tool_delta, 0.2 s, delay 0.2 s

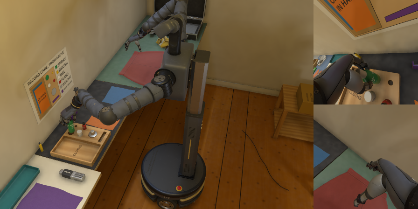R -166 1109 1956, 0 100 0, -97 0 24, 96, tips 15 -12 123, 21 106 124, 4 106 125, -13 107 122, -28 104 102. L -524 1226 1266, 0 100 0, 92 0 39, 31, tips 15 -22 124, 23 -68 125, 6 -68 125, -10 -43 56, -22 -42 51. Base. Camera 1343, 1 65 76, 100 -1 0

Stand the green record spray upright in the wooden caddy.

R500500500 L491489505491509500485t502477494i498512497m500510496r500500500l500500500 B500500500
